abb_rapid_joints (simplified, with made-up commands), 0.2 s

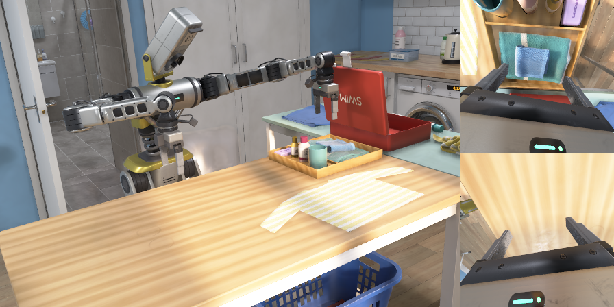R joints 100 45 -89 97 -82 97 -33, 461 -207 142, 0 0 -100, 100 -8 0, 110. L joints 107 61 -95 65 93 -103 79, 487 473 181, 1 0 -100, -97 25 0, 110. Torso joints 382. Base. Camera 1765 -874 650, -78 54 -32, 59 81 -7
T_ROB_R: MoveAbsJ [99.7,45.4,-89.2,97.0,-82.3,96.6,-33.5], v10, fine, tool0;
T_ROB_R: g_MoveTo 109.7;
T_ROB_L: MoveAbsJ [107.4,60.8,-94.7,64.9,93.0,-102.8,79.5], v10, fine, tool0;
T_ROB_L: g_MoveTo 110.0;
Set_torso [382.4];
Set_base [0.0,0.0,0.0];

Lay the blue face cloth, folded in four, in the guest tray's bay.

T_ROB_R: MoveAbsJ [99.7,45.4,-89.2,97.0,-82.3,96.6,-33.4], v10, fine, tool0;
T_ROB_L: MoveAbsJ [107.5,60.8,-94.6,64.9,93.0,-103.3,79.3], v10, fine, tool0;
Set_base [0.0,-0.1,0.0];
